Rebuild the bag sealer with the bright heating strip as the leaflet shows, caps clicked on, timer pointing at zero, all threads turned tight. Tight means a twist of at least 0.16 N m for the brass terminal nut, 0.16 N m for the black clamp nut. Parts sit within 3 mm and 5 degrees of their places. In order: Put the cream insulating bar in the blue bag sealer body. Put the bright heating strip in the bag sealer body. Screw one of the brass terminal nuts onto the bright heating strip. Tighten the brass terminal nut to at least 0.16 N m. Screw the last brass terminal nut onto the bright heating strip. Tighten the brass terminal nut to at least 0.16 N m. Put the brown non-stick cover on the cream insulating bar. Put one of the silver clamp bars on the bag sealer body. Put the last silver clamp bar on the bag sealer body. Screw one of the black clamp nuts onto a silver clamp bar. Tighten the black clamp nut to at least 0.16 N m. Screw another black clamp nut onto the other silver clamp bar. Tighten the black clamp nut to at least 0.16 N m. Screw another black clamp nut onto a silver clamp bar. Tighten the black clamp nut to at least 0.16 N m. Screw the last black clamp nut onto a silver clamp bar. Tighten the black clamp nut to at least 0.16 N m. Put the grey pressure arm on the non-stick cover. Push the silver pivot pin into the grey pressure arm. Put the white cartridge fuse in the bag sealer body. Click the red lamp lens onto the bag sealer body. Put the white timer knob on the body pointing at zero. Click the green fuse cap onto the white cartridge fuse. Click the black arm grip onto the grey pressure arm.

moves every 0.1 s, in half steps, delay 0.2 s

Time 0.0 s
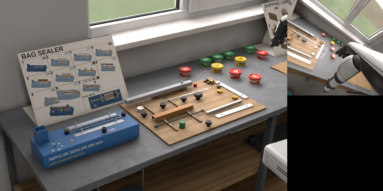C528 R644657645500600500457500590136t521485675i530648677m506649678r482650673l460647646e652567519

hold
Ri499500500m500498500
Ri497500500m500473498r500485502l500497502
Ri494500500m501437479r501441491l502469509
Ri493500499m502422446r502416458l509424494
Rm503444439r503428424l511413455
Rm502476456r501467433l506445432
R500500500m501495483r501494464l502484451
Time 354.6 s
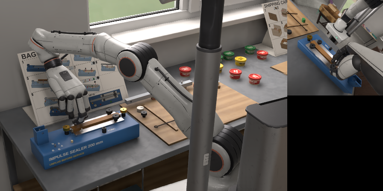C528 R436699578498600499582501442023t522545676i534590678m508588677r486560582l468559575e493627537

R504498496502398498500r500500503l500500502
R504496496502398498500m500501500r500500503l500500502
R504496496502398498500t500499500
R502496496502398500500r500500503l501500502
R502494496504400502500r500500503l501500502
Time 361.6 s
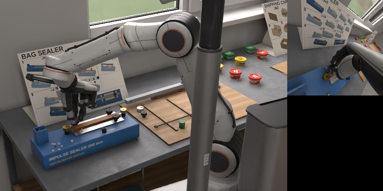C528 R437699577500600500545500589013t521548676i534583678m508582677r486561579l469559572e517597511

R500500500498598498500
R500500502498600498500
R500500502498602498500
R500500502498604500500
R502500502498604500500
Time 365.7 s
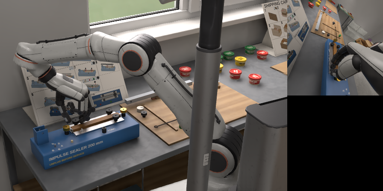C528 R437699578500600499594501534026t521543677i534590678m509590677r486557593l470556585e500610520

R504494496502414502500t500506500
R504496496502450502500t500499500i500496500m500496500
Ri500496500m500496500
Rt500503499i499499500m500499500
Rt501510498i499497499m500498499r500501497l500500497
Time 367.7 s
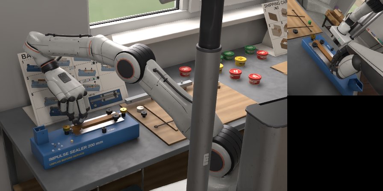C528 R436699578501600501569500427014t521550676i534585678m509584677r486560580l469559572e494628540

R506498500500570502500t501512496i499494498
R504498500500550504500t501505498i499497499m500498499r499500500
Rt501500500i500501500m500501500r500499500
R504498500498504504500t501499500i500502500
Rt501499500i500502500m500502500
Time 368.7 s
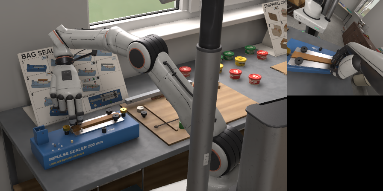C528 R437699578500600499520499402021t521546676i534589678m509587677r486560579l469559572e502622542

Ri500500501r500498509l501497507
Rt500499500i500501500m500501500r500499507l501498505
Rr500500505l501498508
Rm500501501r500500503
R502496500500480500500r500500503l501499505
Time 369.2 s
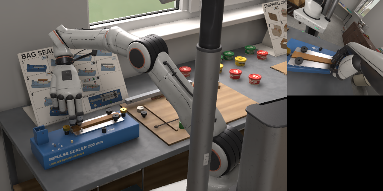C528 R437699578500600499520499402024t521544676i533589678m509589677r486557588l469556579e502622542

R502496500500450500500r500500503
R500498498500434500500r500500503
R500498498502432498500
R502500496502430498500r500500502
R502500496502426498500
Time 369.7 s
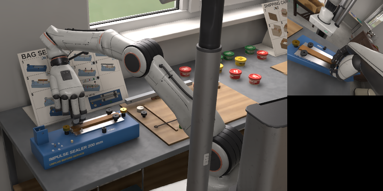C528 R436699578499600499554500416025t521544676i533590678m509590678r486557593l470555584e496627540

R502500496502418498500
R504500496502410498500
R504500496502404496500
R500500496501400488500
R498500494503400482500t500501501i500499501m500497500
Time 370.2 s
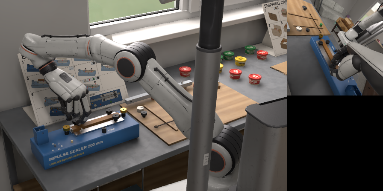C528 R436699578499600499599501486025t521544676i533590678m509590678r486557594l470555584e493621529

R500500496505404488500t500503501i500496501m500494500
R504498496504412496500t500504500i500496500
R504496496502440500500t500506500i500493500m500501500
Rt500501500i500493500m500502500
R500498500502496500500t500503499i500498499m500497499
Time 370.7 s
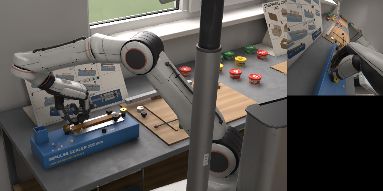C528 R437700577507600504579493561018t521546677i533586679m509585678r486557594l470555584e502608516

Rt501514495i499494496m500491497r500501497l500501498
Rt503524491i498489495m499487495r500500496l501500496
R502498500500522502500t504529489i497486495m499485494r500500496l501501496
R502496502502550500500t503524492i498488496m499487495r500500496l501501496
R502496504500566500500t503524492i497487496r500500496l501501496
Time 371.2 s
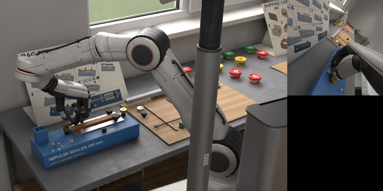C528 R436700577507600504582492557014t521549676i534585678m508585678r486557590l470556581e501609516

R502498502500570500500t504528490i498487495m500486494r499500496
R502498502500568500500m500485493r499501496l500501497
R504496502498564500500t507528490r500501496l500501497
R504496502498550500500i497489496r500501496l500501497
R502498500500526502500t508528490r500501496l500501497
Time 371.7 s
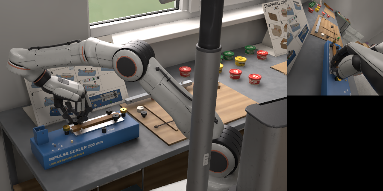C528 R436700578509600500600491499013t518549676i534582677m509584678r486558584l470558576e490624528

hold
hold
Rt508522493i497491497m499487495r499501499l500501499
Rt503508498i499497499m500495498r500501500l500501500
R504496498500500500500t500499500i500501500m500501500r500500501l500500501
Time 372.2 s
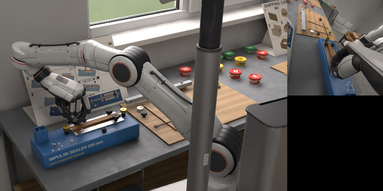C528 R436700578508600499599492488013t518550676i534582677m509585678r486558580l469559573e489627530

Rt500499500
R502498500t500499500i500502500m500502500
Rt500499500i500502500m500502500
Rt500496500i500504500m500504500
hold
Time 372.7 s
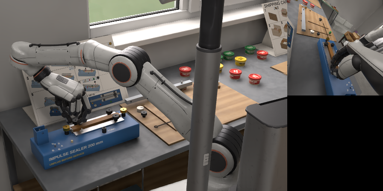C528 R436700578508600499599492488018t518547676i534585678m509588678r486558581l469559574e489627530

Rl501499500
Rt502499500r500499503l500499502
Rt503499500i499501500r500499509l501496505
Rl501498508
Rr500499505
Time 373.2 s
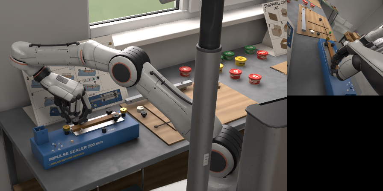C528 R436700578508600499599492488025t519543676i534589678m509591678r486557585l469557576e489627530

Rt501500500i500501500r500500503l501500505
Rr500500503
R504498498500498500500m500499499r500500503l500500502
R504498498500476500500t501503500i500499500m500497499
R504496496500452500500t501500501i500500501m500499500l500500501
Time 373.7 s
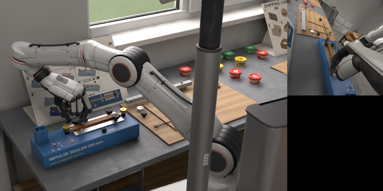C528 R436700578508600499599492488026t521543676i534590678m509591678r486557592l470555584e489627530

R502496494500440500500t501503500i500499500m500498500l501500500
R502496496500434502500t500501500i500499500
R502496496500424502500t500505500i500494500m500495500
R504496496502422502500i500496500m500495500
R504496496502450502500t500504500i500495500m500495500
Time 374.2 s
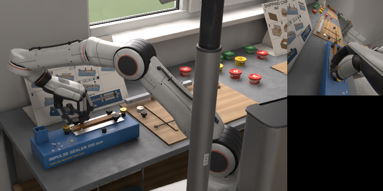C528 R436700578508600502590492544021t522545677i534588678m509587678r486557593l470556584e497613519

Rt500499500i500494500m500501500
R502498498502498500500t500509497i499495498m499496498r499501499
Rt501520494i498492497m499492496r499501496l500500497
R502498498500504500500t502529490i497488495m499487494r500500496l500500496
R502496500500524500500t502526491r500500496l501500496
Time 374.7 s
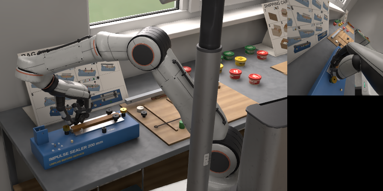C528 R437700577506600505578492562014t522549676i534584678m509584677r486557592l470556584e502607515

R502496502500546500500t502524492r500500496l501501496
R502496502500554500500t503525491i498486495m500487495r500501496
R502496502500552500500t505527490m499486494r500501496l501501497
R502498500500534500500t506528489i497487495r500501496l500501497
Rm499485493r500501496l500501497
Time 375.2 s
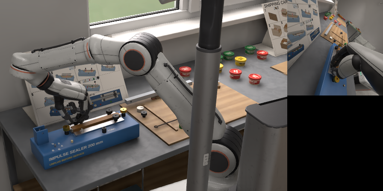C528 R436700577508600502595492530012t518550676i535582678m509584678r486558586l470557578e494616522

Rt508528490r500501496l500501497
hold
R504496498500504500500t509528490i497487495r499502498l500501498
R504496500500520500500
R504496500500540500500
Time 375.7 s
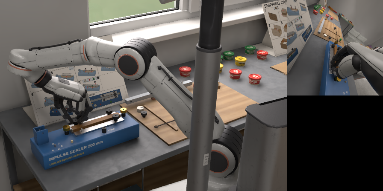C528 R436700578508600502597492524012t519550676i534583678m509584678r486558581l470558574e493618523

R504496502500548500500r500502499
R504496502500546500500
R504496500500530500500
hold
Rt511528490m499484493
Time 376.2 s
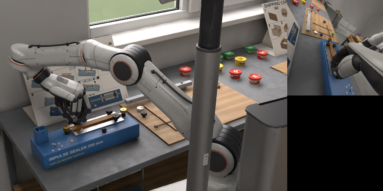C528 R436700578508600499599492490012t518550676i534582678m509584678r486561580l469559573e489627530

hold
Rt508521493i497490497m499488495
Rt503507498i499497499m500496498
Rt500499500i500501500m500501500
Rt500499500i500501500
Rt500499500i500502500m500502500
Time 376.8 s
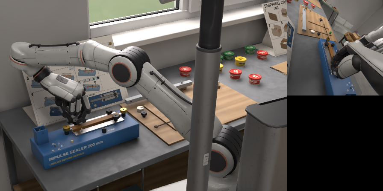C528 R436700578508600499599492489014t518549676i534583678m508585678r486561580l469559573e489627530

Rt500498500i500502500m500502500
Rt501495500i500505500m500505500r500499502l500499502
Rt503495500i499505500m500503500r500500505l500498505
Rt503497500r500498505l500498504
Rr500497509l501498508
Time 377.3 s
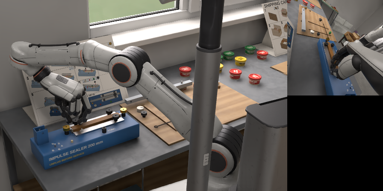C528 R436700578508600499599492488025t519543676i534589678m509590678r486560582l469558575e489627530

Rt501500500
Ri500499500r499501505l501499506
Rr500500503
Rr500500503
Rr500499502
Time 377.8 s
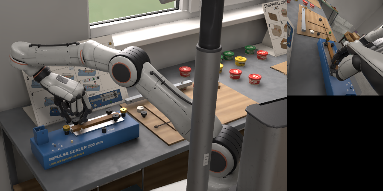C528 R436700578508600499599492488027t521542676i534590678m509590678r486559591l469556584e489627530

R502498498500496500500t501500500m500499500r500499502l501500501
R504498498500474500500t501501500
R504498498500452500500
R502496496500440502500
R502496496500432502500t500504500i500495500m500495500
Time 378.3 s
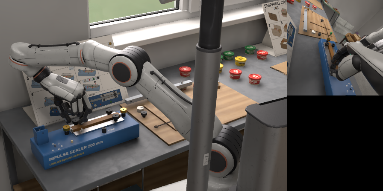C528 R436700578509600500599491507025t521543676i534590678m509589678r486557594l470555585e490623526

R502496494500424502500
R504496494502426502500t500504500i500495500m500495500
R504496496502452502500t500499500i500494500m501500500
R502498498502484500500t500506499i499496499m500498499r500500499l500500499
R500498500t501517495i498491496m500493496r500500496l500500497
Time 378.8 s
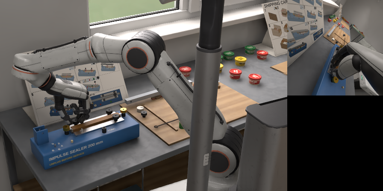C528 R437700577506600504578492562018t522546677i534586679m509585678r486557594l470555585e502607516

Rt503527490i497487494m499487494l501500496
R502496500500506502500t503523492i498487495m499489495r500500496l501501496
R502496500500526502500t503517494i498489496m500491496r500500496l501501496
R500496502500546500500t503520494i498488496m500490496r500500496l501501496
R500496502500556498500t504522492i497487495m500489495r500501496
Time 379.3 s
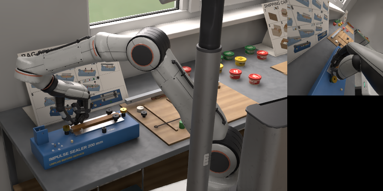C528 R436700577506600504582492556014t520549676i534585678m508584677r486557589l470556580e501609517

R502496502500552500500t507525491i497487495m499486494r500501496l500501497
R502498500500532500500t508526491r499501496l500501497
Rt510526491i498488496r499501496l500501497
Rr499501497l500501497
hold
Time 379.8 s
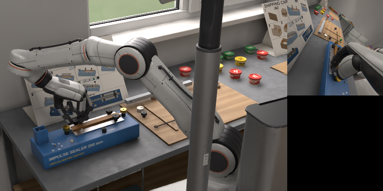C528 R436700578508600502596492525014t517549675i533583677m509585678r486557583l470558575e493618523

R502496500500508500500t511526491r500502498l500501498
R502496502500532500500
R504496502500554500500
R504496502500544502500t511525491i497487495r499502499
hold
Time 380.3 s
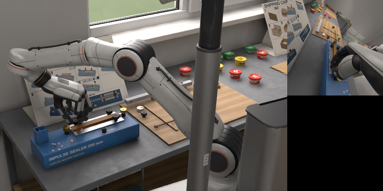C528 R436700578508600500600492504012t519550675i534582677m509584678r486560580l469559572e490623527

R504498498500504500500m499485493
hold
hold
Rt510521492i497491496m499487494
Rt504509498i499496499m500495498
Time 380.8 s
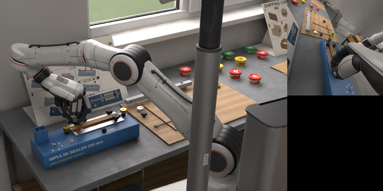C528 R436700578508600500600492496012t519550675i534582677m508585678r485561579l469559572e489625528

Rt500499500i500501500m500501500
Rt500499500i500501500
Rt500499500i500502500m500502500
Rt501498500i500502500m500502500
Rt501497500i500503500m500503500
Ri500503500
hold
Rr501500500l499500500
Rt501499500i499501500r501498506l500498505
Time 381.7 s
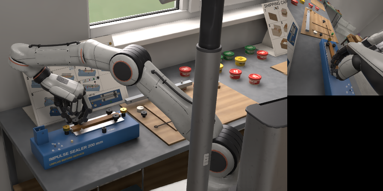C528 R436700578508600499600492496022t519545676i535587677m509589678r485561579l469559572e489625528

Rt502499501i499502501m500501500r501498505l500498504
Rt502498501r500497510l501497508
Rl500499503
Ri500501500r499500505l501500502
R502496500r500500503l501500502
R506480502r500500503
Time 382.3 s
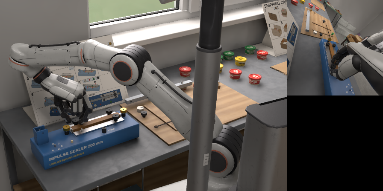C528 R436700578508600499600492496026t521543676i534589678m509590678r486557590l468556579e489625528

R510460504t500498500i500502500m500501500
R516458507500488500500t500497500i500503500m500502500r500500502l501500502
R520476509500474500500l501500503
R520490509500468500500
R523492511500464502500l500500502
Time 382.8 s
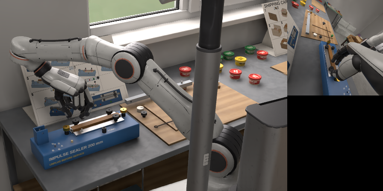C528 R438693579508600500600492502030t521541677i534592678m509592678r486557593l470556582e493620527

R525492513500464502500
R525494513500464502500
R525496513500464500500
R525496513502464500500
R527496515502464502500
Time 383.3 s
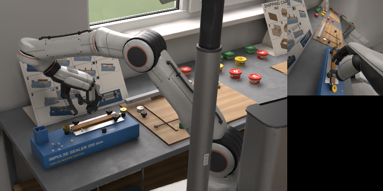C528 R444692583507600501592493538031t521540676i534593678m509592678r486557594l470556584e503609521

R531494517502464502500
R535494520500464502500
R539496522500464500500
R535498518500464500500
R527496513502464502500
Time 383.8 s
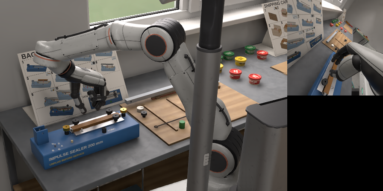C528 R452692589505600503574494567031t521540676i534593678m509592678r486557594l470556584e516599515

R523496511502464502500
R525496513500464500500
R525498515500466500500
R527498515500464502500
R529496515500464502500
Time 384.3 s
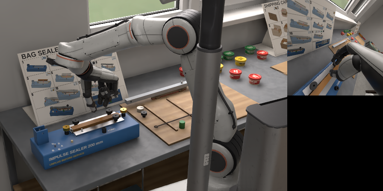C528 R458692592503600504549495587031t521540676i534593678m509592678r486557594l470556584e529592510

R527496515500464502500
R527496513500464502500
R525496513502464502500
R527496515502464502500
R529498519500464500500
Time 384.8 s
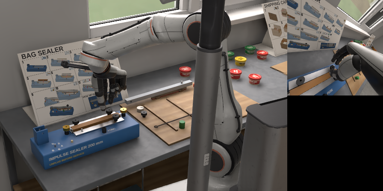C528 R465692596501600504513496599031t521540676i534593678m509592678r486557594l470556584e542589505

R533498520500464500500
R533498520500464502500
R531498519500464502500
R529496517500466502500
R527496517500468502500
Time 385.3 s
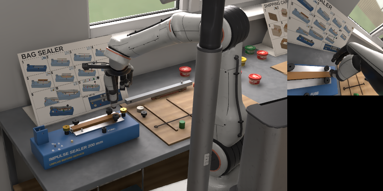C528 R472692601500600503482497598031t521540676i534593678m509592678r486557594l470556584e550588500

R527498517500470500500
R527498517500470500500
R525498515500472500500
R523498515500474500500
R523502515500474500500
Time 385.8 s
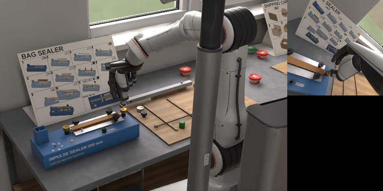C528 R478692605499600502453498588031t521540676i534593678m509592678r486557594l470556584e553588499

R523508515498474500500
R523512513498474500500
R525514515500472500500
R529514517500468500500
R527514517500464500500
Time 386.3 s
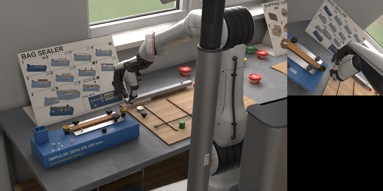C528 R484694609499600501432499574031t521540676i534593678m509592678r486557594l470556584e551588503

R523514515498464500500
R523514515498464500500
R525514515500464500500
R525514515500464500500
R525516517498462500500
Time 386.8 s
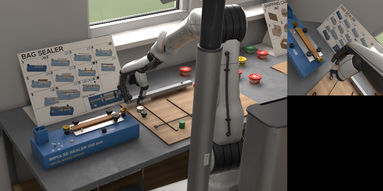C528 R490698613499600501412499547031t521540676i534593678m509592678r486557594l470556584e549590514

R525516515498464498500
R525516515498464498500
R523516513498464498500
R521518511498466498500
R516524507498476498500
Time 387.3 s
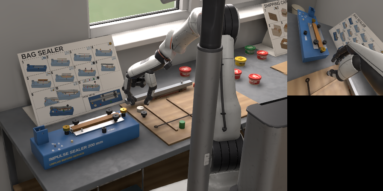C528 R497703618499600500401499510031t521540676i534593678m509592678r486557594l470556584e548594528

R514530507
R510522506500498500500
hold
hold
hold
